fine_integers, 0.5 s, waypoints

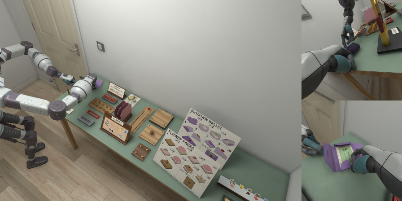R 777 -71 27, -33 3 -94, 65 74 -20, 0, tips 44 96 117, 40 136 149, 7 50 81. L 644 78 -1, 27 -13 -95, -86 42 -30, 0, tips 44 -96 117, 41 -135 150, 8 -50 80. Base. Camera 575 -1625 1466, 34 59 -73, 89 -46 4
77734,-7123,2685,-10264,-26156,1291,0,4439,9594,11661,4030,13637,14902,727,4963,8052,64404,7823,-120,-15729,25076,-3837,0,4450,-9590,11711,4074,-13548,14951,762,-4958,8029,0,0,0

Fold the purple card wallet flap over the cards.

77713,-7127,2395,-10281,-26115,1461,0,4438,9586,11657,3913,13399,15045,726,4896,8101,66943,7910,1513,-15866,25026,-3825,0,4451,-9583,11708,4014,-13650,14956,762,-4892,8080,13,31,3
